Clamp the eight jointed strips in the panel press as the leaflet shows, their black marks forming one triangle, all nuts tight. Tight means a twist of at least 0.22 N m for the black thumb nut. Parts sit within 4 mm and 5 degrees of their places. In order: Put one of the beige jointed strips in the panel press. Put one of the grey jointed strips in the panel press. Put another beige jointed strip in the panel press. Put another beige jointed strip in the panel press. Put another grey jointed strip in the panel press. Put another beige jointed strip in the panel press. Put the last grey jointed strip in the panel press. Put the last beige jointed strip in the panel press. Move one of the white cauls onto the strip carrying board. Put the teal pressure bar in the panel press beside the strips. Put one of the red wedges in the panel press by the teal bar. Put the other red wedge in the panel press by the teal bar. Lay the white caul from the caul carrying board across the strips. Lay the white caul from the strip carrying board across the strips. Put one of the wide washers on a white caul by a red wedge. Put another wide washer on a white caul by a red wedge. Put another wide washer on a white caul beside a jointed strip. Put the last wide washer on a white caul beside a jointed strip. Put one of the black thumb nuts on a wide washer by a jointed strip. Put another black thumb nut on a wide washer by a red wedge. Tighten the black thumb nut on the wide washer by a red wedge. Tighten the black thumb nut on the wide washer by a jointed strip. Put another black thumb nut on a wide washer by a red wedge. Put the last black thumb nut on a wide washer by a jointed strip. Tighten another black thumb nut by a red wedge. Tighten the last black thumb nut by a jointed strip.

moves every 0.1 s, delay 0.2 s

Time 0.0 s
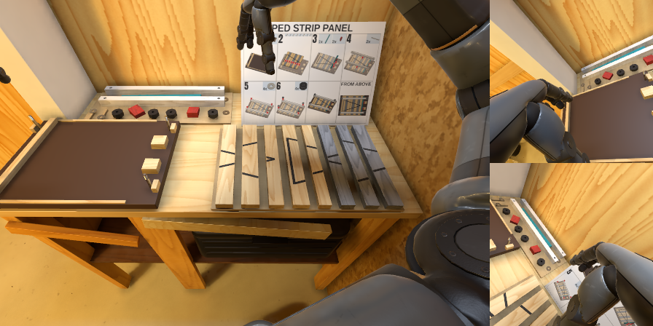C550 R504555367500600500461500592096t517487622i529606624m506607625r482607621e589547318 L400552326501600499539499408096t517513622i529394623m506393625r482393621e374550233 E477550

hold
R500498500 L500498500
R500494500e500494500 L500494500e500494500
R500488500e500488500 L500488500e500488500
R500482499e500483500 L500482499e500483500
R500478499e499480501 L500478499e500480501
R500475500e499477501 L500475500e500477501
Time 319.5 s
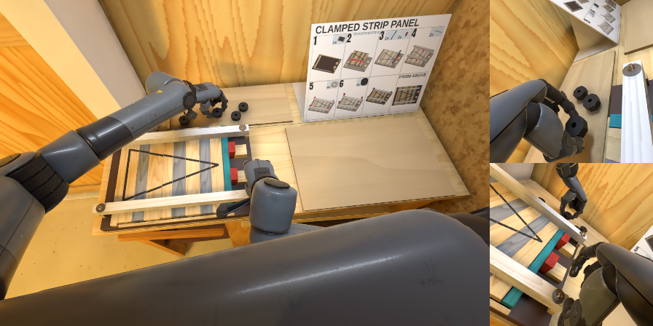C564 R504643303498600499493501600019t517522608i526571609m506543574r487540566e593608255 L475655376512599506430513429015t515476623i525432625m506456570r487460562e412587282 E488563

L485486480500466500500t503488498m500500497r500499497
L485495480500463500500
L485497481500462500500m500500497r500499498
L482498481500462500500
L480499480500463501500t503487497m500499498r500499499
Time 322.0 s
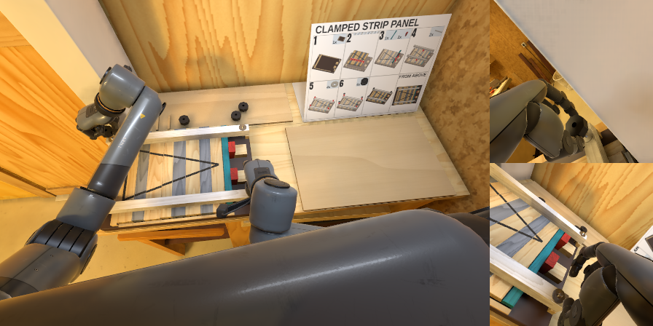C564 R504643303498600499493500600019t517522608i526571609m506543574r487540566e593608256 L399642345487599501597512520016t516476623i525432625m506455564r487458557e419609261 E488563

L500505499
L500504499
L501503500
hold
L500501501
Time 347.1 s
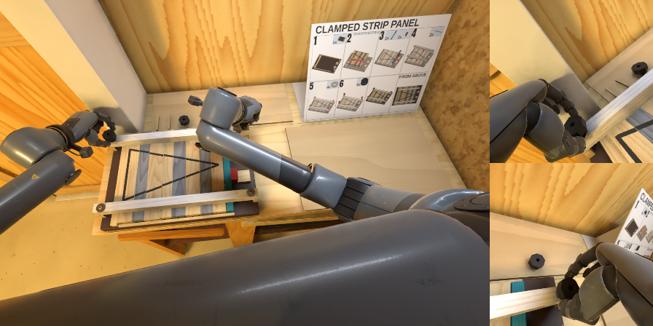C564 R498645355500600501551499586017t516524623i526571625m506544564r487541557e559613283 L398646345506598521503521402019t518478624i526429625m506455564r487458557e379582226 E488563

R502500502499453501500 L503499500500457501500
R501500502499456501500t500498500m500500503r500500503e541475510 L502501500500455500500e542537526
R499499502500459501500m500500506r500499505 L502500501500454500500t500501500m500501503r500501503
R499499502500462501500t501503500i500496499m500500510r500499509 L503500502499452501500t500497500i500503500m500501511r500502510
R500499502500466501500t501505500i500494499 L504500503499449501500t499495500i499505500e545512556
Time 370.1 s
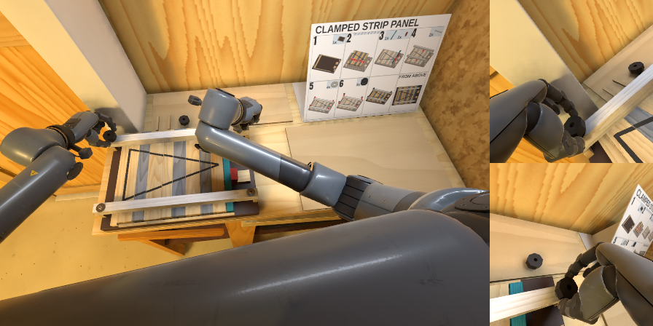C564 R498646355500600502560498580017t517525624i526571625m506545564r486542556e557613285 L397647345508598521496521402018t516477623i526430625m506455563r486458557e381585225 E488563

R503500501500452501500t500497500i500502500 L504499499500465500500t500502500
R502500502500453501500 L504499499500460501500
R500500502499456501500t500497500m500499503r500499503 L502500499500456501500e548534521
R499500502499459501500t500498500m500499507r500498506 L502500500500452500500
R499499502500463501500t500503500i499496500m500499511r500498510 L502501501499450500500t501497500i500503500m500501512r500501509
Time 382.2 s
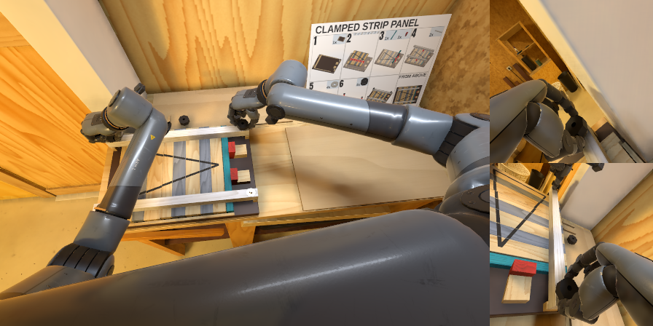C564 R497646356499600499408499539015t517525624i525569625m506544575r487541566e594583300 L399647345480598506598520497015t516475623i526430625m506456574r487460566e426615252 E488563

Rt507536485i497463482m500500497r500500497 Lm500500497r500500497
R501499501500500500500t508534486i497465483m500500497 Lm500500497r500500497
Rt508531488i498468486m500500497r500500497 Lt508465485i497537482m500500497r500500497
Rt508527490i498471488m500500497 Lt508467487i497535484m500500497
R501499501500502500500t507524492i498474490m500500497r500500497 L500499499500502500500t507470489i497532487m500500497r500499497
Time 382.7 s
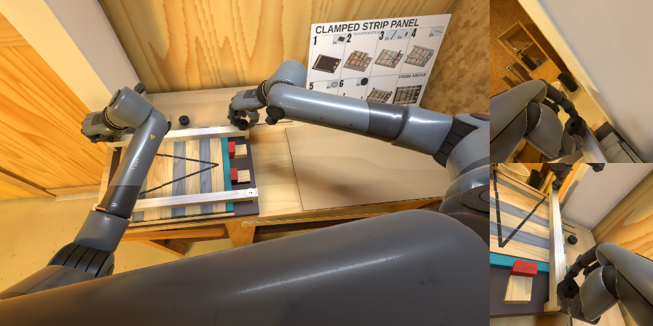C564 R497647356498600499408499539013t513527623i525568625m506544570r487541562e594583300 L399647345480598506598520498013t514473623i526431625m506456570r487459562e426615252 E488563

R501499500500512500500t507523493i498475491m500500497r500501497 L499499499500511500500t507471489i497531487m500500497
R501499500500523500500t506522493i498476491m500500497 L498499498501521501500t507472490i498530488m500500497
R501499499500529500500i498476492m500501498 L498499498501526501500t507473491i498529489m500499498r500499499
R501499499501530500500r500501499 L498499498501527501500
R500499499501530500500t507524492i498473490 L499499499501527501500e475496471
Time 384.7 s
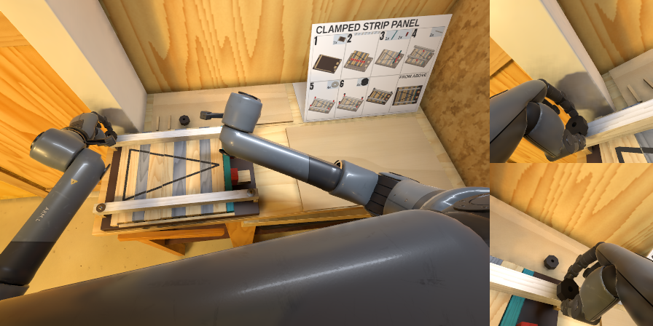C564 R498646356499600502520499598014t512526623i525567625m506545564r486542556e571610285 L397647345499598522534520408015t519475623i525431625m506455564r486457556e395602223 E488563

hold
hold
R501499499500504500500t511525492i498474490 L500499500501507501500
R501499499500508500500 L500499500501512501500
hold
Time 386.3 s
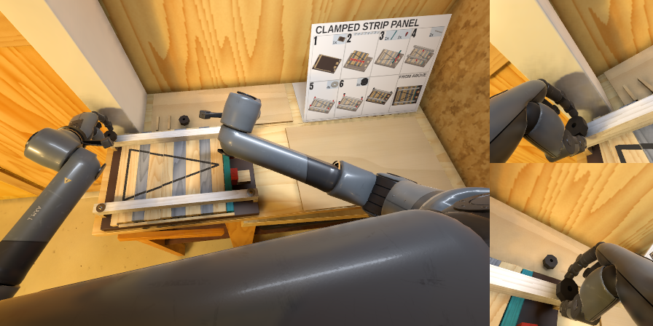C564 R498646356499600501521499598017t513524623i526570625m506545564r486542556e571610285 L397646345500598521529520407018t519477624i526429625m506455564r486457556e393600223 E488563

Rt502495500i501505500m500499505r500499505 Lt499506500m500501505r500502506
Rm500498507r500499505 Lt498503500i500499500m500500506r500503506
Ri500500499m500499507r500499506 L499500499m500500506r500502507
R500498500t501500500m500500506r500499505 L500498499m500500506r500501505
R500491500i500499500r500499504 L500490499m500501505r500500504
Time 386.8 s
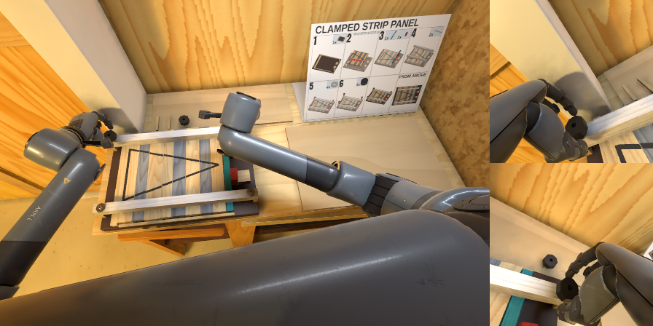C564 R498646356499600501522499598025t516518623i526575625m506543569r487541561e570610285 L397646345500598521529520406026t518483624i526425625m506456569r487459562e393600223 E488563

R500484500t501498500i500502500r500500503 L500482498t500501500i500498500
R499481500m500500501 L501481492
R500482500 L502484487
R501489499 L502490490
hold
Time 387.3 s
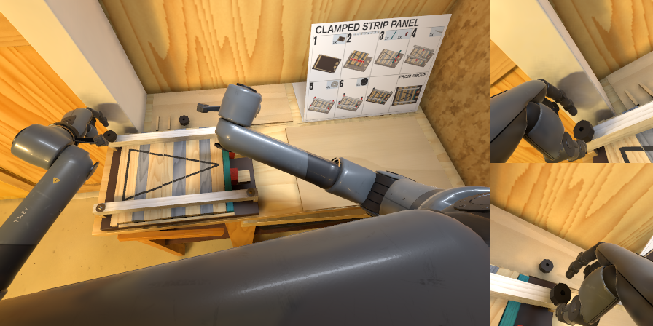C564 R497639356499600501522499598027t517517623i526576625m506544574r487540567e570610286 L397640343500598521529520406026t517483624i526424625m506457575r487460566e391598221 E488563

R500500501
hold
hold
hold
R500499499 L500500499
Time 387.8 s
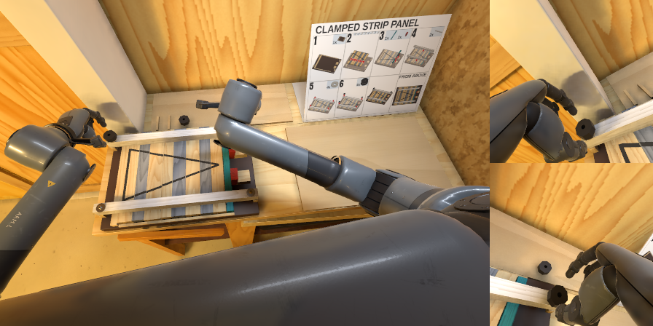C564 R498638356499600501522499598027t517516623i526576625m506543574r487541567e570610286 L398638341500598521529520406026t517483624i526424625m506457575r487460566e390597219 E488563

R500498499
L500501500
hold
hold
hold
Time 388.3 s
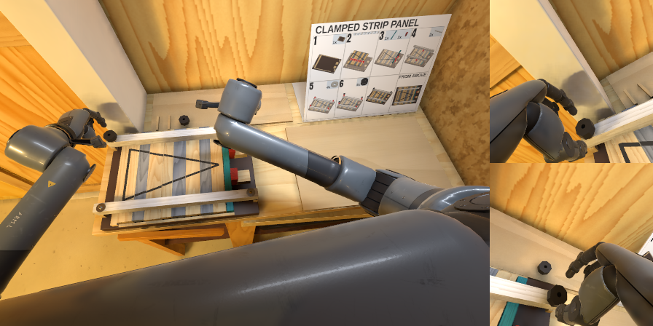C564 R498637356499600501522499598027t517516623i526576625m506543574r487541567e570610286 L398638341500598521529520406026t517483624i526424625m506457575r487460566e390597219 E488563

R497501511500505500500e491497509
R493502525500511500500e478495517
R488503538500516500500e466492523
R486507544500518500500
R489520536500514500500
R493533523500510500500
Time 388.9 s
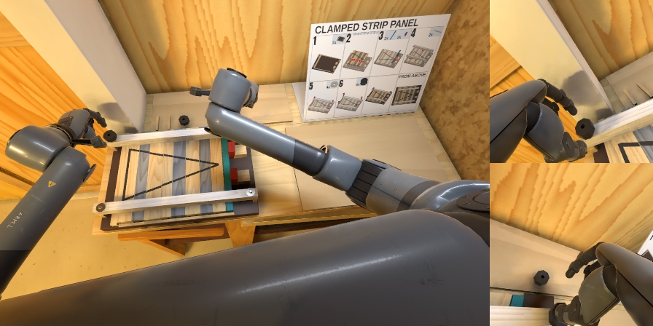C564 R495638366499600501536499593027t517516623i526576625m506543574r487541567e561608293 L398638341500598521529520406026t517483624i526424625m506457575r487460566e390597219 E488563

R498536510501505500500
R500530502
R501518499
hold
R500501500 L500500500
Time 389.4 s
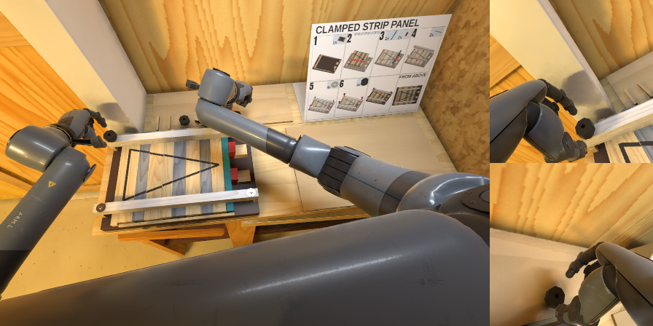C564 R491652377500600501551499586027t517516623i526576625m506543574r487541567e549605297 L398638341500598521529520406026t517483624i526424625m506457575r487460566e390597219 E488563

hold
R500501499
R501507499
R501514500500501500500
R500517500500502500500
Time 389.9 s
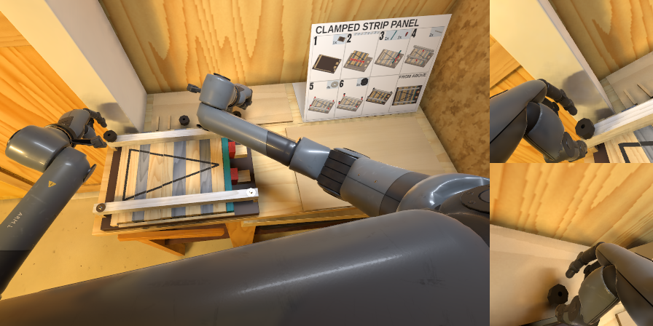C564 R491655377500600502550499586027t517516623i526576625m506543574r487541567e549606296 L398638341500598521529520406026t517483624i526424625m506457575r487460566e390597219 E488563

R500516500
R500510500500501500500
Rt500503500i500498500
R500500499t500505500i500496500
hold
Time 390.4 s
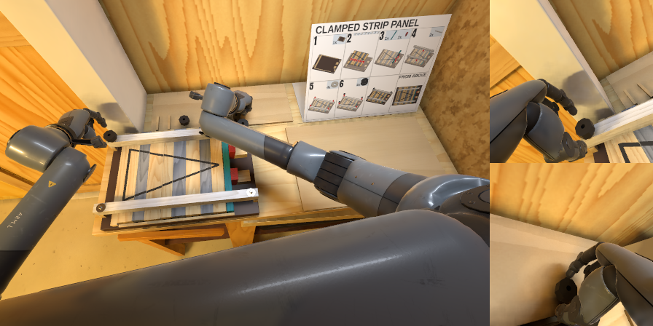C564 R491662377500600501552499585027t517516623i526576625m506543574r487541567e547606295 L398638341500598521529520406026t517483624i526424625m506457575r487460566e390597219 E488563

Rt500504500i500496500
Rt500503500i500496500
Rt500503500
Rt500503500i500496500
Rt500499500i500501500
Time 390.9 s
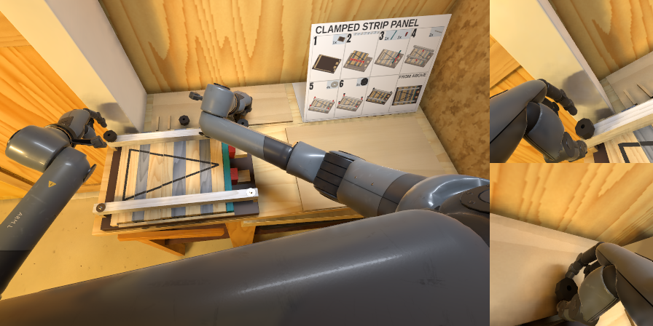C564 R491662376500600501552499585020t517521623i526572625m506543574r487541567e547606295 L398638341500598521529520406026t517483624i526424625m506457575r487460566e390597219 E488563

Rt500504499i500496499r500500499
Rt500509498i499492498m500500497r500500497
Rt501512497i499488497e504498504
R500499501t501511498m500500497r500500497e510491513
Rt502512498i499488497m500500497r500500497e514484520
R500499501m500500497r500500497e515480523
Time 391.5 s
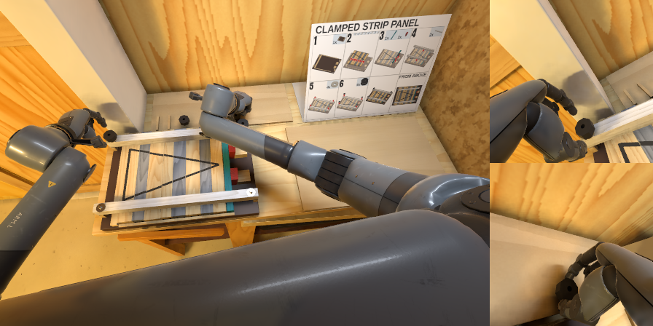C564 R491662376500600501552499585015t516524623i525568624m506544572r487541564e548606296 L398638341500598521529520406026t517483624i526424625m506457575r487460566e390597219 E488563

R500499501500500501500m500500497r500500497e514478524
Rm500500497r500500497e511475523
R500498500e508473523
Rm500500497r500501497e505472522
R499499500e502470521
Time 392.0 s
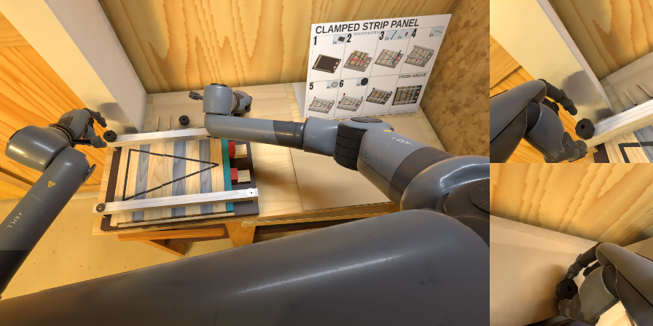C564 R491662376499600502552499585015t516524623i525568624m506544567r487541560e555596307 L398638341500598521529520406026t517483624i526424625m506457575r487460566e390597219 E488563

Re498469520
Rm500501498r500501499e496468519
R499497501e493467517
R500484501e499471513
R500468499e508476509
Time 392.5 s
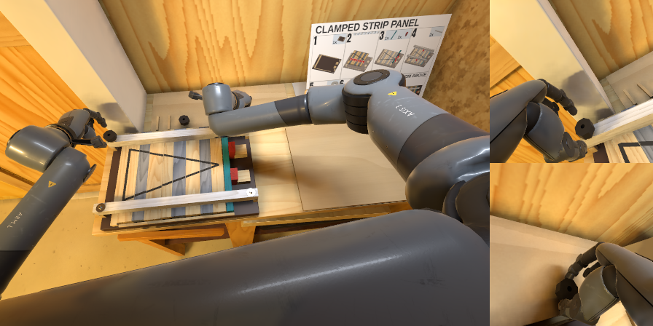C564 R491662376500600502552499585016t516524623i525568624m506544564r487542557e555579319 L398638341500598521529520406026t517483624i526424625m506457575r487460566e390597219 E488563

R501454494500497500500e519475507
R502445489500493500500e525470506
R504455475499485500500e533472502
R506474459499476500500e540479496
R508490450500471499500e541486491
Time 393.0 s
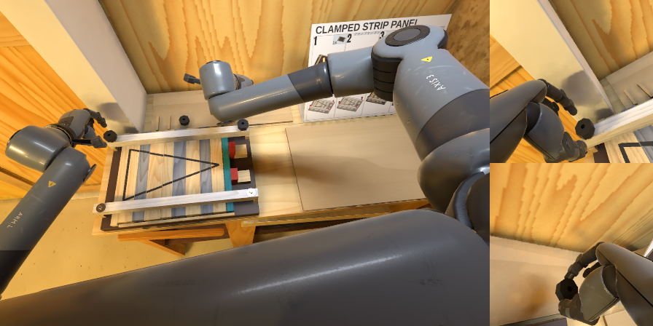C564 R492642373499600502545498589016t516524623i525568624m506545564r486542557e561564324 L398638341500598521529520406026t517483624i526424625m506457575r487460566e390597219 E488563

R508496449500469500500e539488488
R508500449499469500500t504512497e537491486
R508501449499469500500e533492485
R508501449500469500500e531491484
R508500449500469500500e528491483
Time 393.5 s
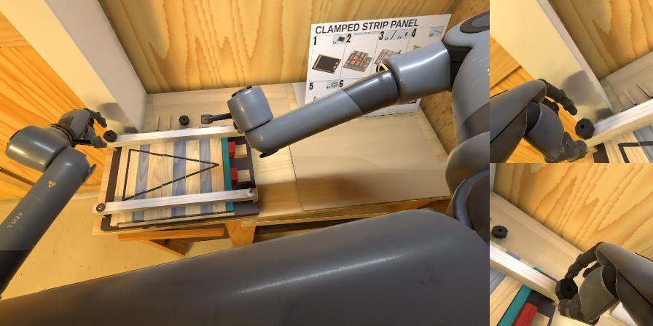C564 R496637349499600501499499600016t516524623i525568624m506545564r486542557e582555319 L398638341500598521529520406026t517483624i526424625m506457575r487460566e390597219 E488563

R508501449499469500500e529492481
R508501449499469500500e526492481
R508500450500469500500e521493482
R507500452501470500500t501511498e513484490
R505505460500476500500e506488495
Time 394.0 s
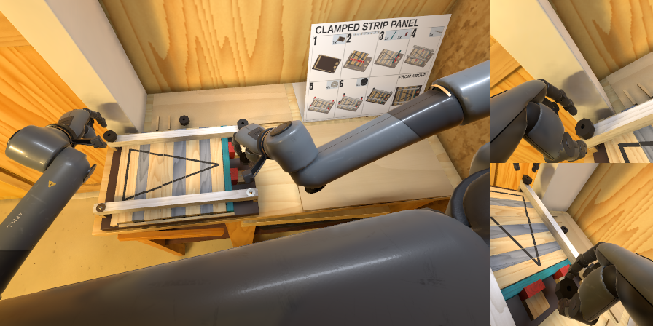C564 R501637319498600500440499580016t518524623i525568624m506545564r486542557e597551310 L398638341500598521529520406026t517483624i526424625m506457575r487460566e390597219 E488563

R503509472499482500500
R502509485499490500500
R502504495500496500500
hold
hold
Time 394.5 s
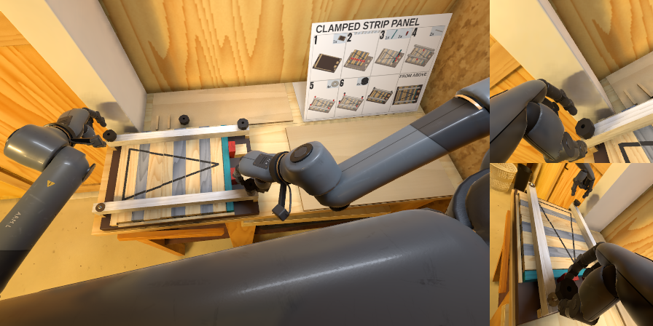C564 R503639303498600500417498556016t517524623i525568624m506545564r486542557e602547306 L398638341500598521529520406026t517483624i526424625m506457575r487460566e390597219 E488563

hold
R500502500
R500504499
R501505498
R501505498
R501505498
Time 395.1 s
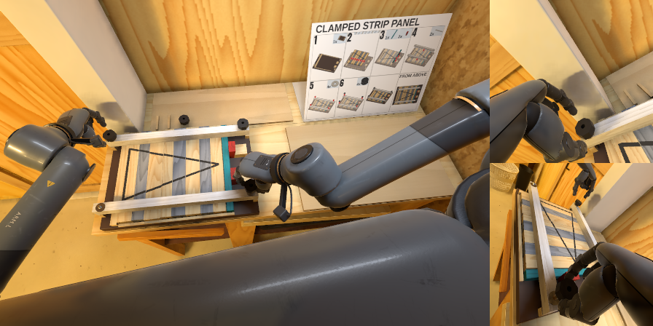C564 R503640303498600500417498556016t517524623i525568624m506545564r486542557e602548306 L398638341500598521529520406026t517483624i526424625m506457575r487460566e390597219 E488563

R500504499
R500503500
R501502500
R501502500
R500501501
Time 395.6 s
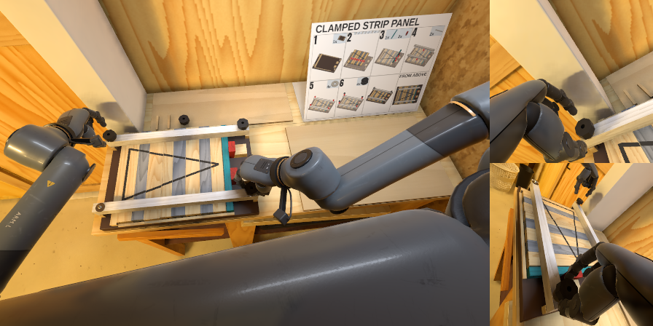C564 R504642303498600500417498556016t517524623i525568624m506545564r486542557e602550306 L398638341500598521529520406026t517483624i526424625m506457575r487460566e390597219 E488563

R499500500
R498500500
R499501499
R500501499
R501501498
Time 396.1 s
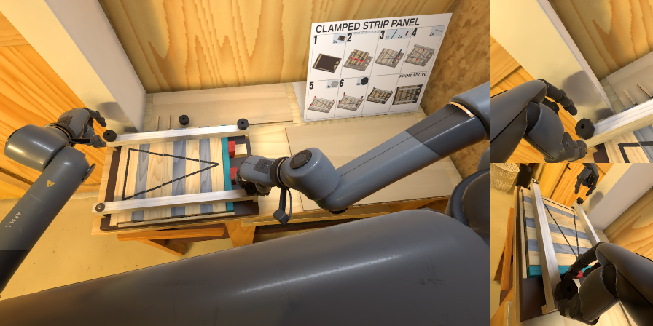C564 R503643303498600500417498556016t517524623i525568624m506545564r486542557e601550306 L398638341500598521529520406026t517483624i526424625m506457575r487460566e390597219 E488563

hold
R502500500
R502501501
R500501501
hold
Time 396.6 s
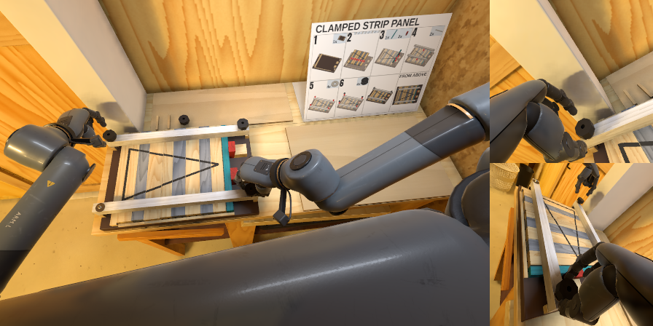C564 R504643302498600500417498556016t516524623i525568624m506545564r486542557e602551306 L398638341500598521529520406026t517483624i526424625m506457575r487460566e390597219 E488563

R499501501
R499501500
R499501499
R500501498t503512497
hold
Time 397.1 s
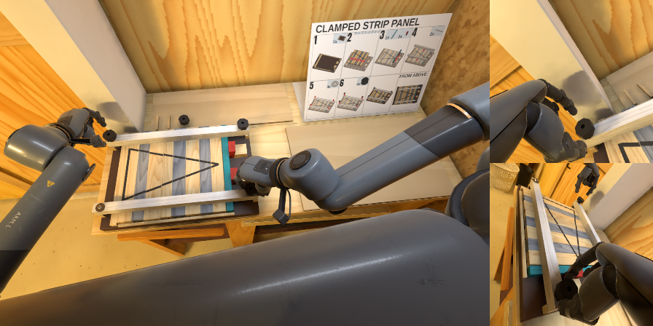C564 R503644303498600500417498556016t516524623i525568624m506545564r486542557e601551306 L398638341500598521529520406026t517483624i526424625m506457575r487460566e390597219 E488563

R501501498
hold
R500502499
R500503500
R500500500
R500500499500500500500
R500500499
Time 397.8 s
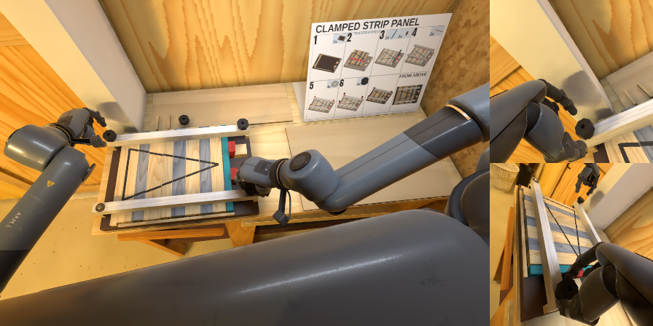C564 R503644303498600500417498556016t516525623i525568624m506545564r486542557e601551306 L398638341500598521529520406026t517483624i526424625m506457575r487460566e390597219 E488563

hold
hold
hold
L515501504499498500500
L531503509498495500500
L545505513497493500500
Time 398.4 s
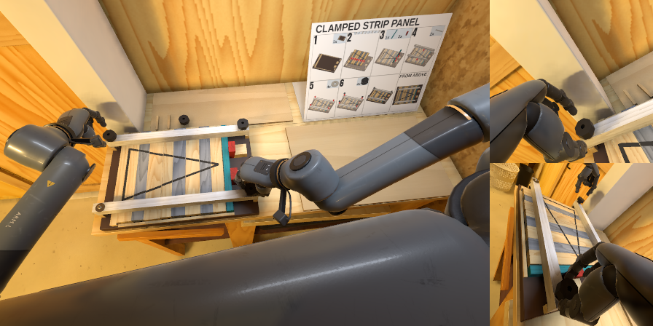C564 R504644302498600500417498556016t516525623i525568624m506545564r486542557e601551306 L398638341500598521529520406026t517483624i526424625m506457575r487460566e390597219 E488563

L553506516495491499500
L557506518495490499500
L557507521495490500500e534517544
L551509529494488499500e537511552
L544510538494487498500e541504558
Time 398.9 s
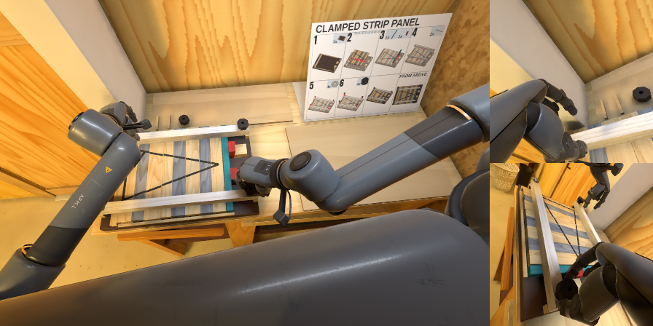C564 R504644302498600500417498556016t516525623i525568624m506545564r486542557e601551306 L422640348499599514542514410026t517483624i526424625m506457575r487460566e403609234 E488563

L536513544494486498500e542496559
L528517545494486498500e540488555
L517523531496491498500
L507527514499496499500e512493516
L501519503e501497505
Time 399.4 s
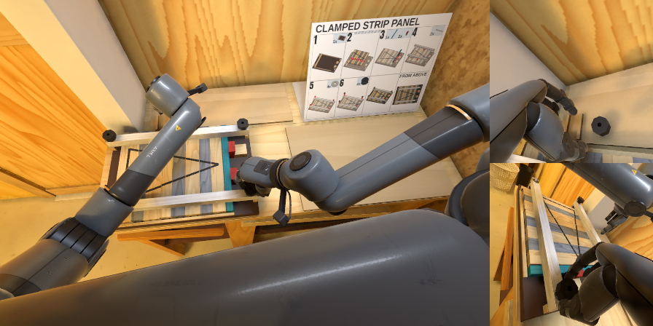C564 R503644302498600500417498556016t516525623i525568624m506545564r486542557e601551306 L444647368500600502563502423026t517483624i526424625m506457575r487460566e425609264 E488563

hold
L498501499500500500500
hold
hold
L500507499500499499500
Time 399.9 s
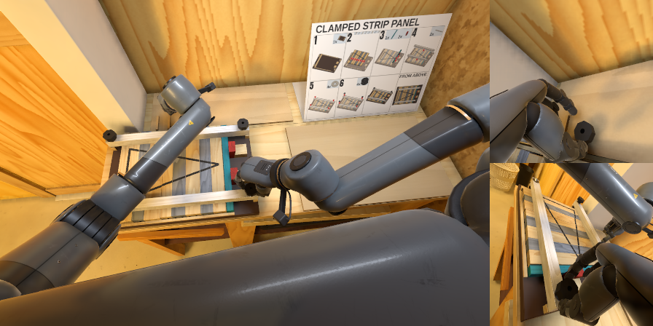C564 R504644303498600500417498556016t516525623i525568624m506545564r486542557e602551306 L447655372500600501566501425026t517483624i526424625m506457575r487460566e428607269 E488563

L500514499
L500517499500498500500e499499502
L500515499e495496504
L499509500e495497503
Lt500497500i500504500
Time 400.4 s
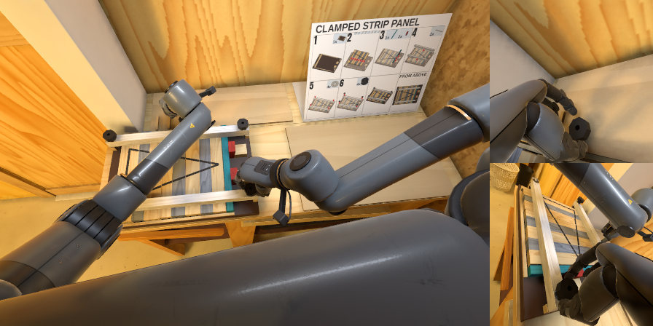C564 R504644302498600500417498556016t516525623i525568624m506545564r486542557e601551306 L447660372501600501568500426026t517483624i526424625m506457575r487460566e429607269 E488563

Lt500495500i500506500
Lt500495500i500506500
Lt500495500i500506500
Lt499496500i499506500
Lt500496500i500504500
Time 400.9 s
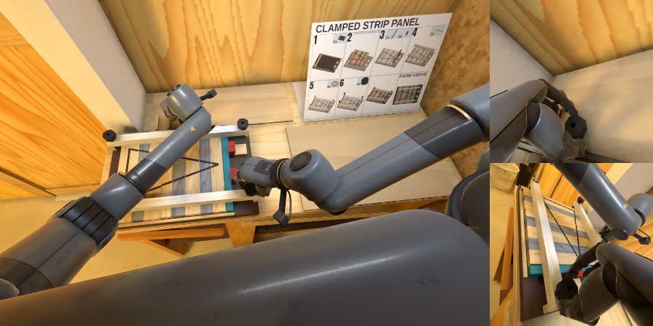C564 R504644302498600500417498556016t516525623i525568624m506545564r486542557e601551306 L446662372500600501568500427020t517479624i526429625m506457575r487460566e427606270 E488563

Rt504511498 Lt500496499i499505498
Lt501491498i499510497m500500497r500500497
L500497499t502487497i499514496
L500483499500499500500m500500497r500500497
L498467496500498500500t502486497m500500497r500500497
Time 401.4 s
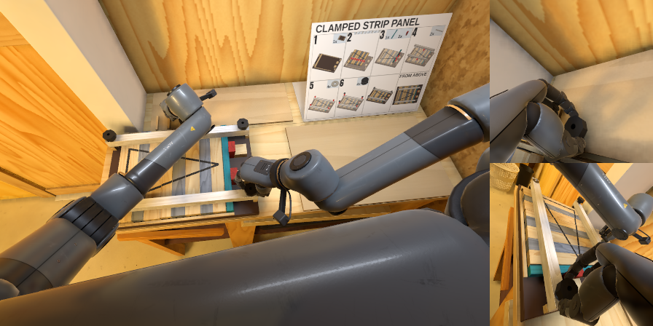C564 R504644302498600500417498556016t517525623i525568624m506545564r486542557e601551306 L446662372500600501568500427016t516477624i525432625m506457574r487460566e427606270 E488563

L491458482500494500500i499513496m500500497r500500497
L482460465500488500500m500500497r500500497
L475474451500483500500e485512470
L471488443499479500500t503487497m500500497r500499497e486514463
L469496440499478500500e490514459
